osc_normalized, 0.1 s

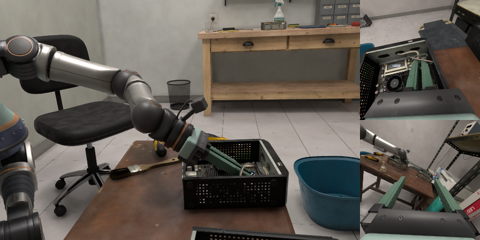R 393 21 222, 44 89 -7, 84 -39 38, 80. L 540 630 53, 46 71 -53, 84 -55 -1, 7. Camera 1021 307 358, -89 35 -31, 38 92 -5

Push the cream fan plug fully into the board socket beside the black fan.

[0.000, 0.000, 0.000, 0.000, 0.000, 0.000, -1.00, 0.005, 0.001, -0.012, 0.002, 0.000, -0.017, 1.00]
